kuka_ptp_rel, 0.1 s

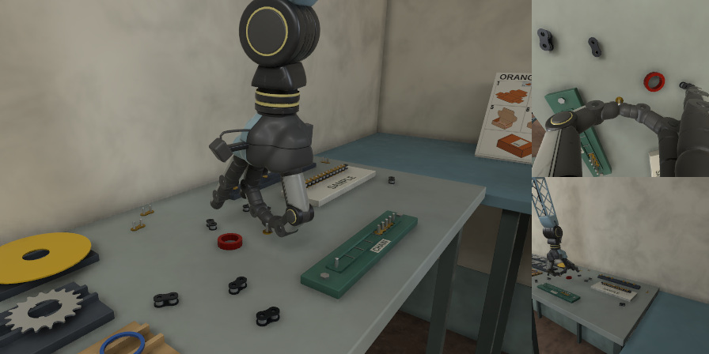R joints -18 37 -4 126 -2 13 28, 580 122 913, 9 -3 -100, 98 -19 9, 0, tips 0 -13 158, 30 112 168, 0 7 160, -30 115 165. Torso joints 606. Camera 221 524 1159, 65 -70 -30, -74 -68 0

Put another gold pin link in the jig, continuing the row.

PTP_REL {A1 1.28, A2 -0.86, A3 -0.47, A4 2.50, A5 -1.71, A6 -1.52, A7 -2.29}
GRIP(0.3)
SET_index({index_x 0.0, index_y -1.6, index_z 0.8})
SET_ring({ring_x 0.0, ring_y -2.3, ring_z 1.2})
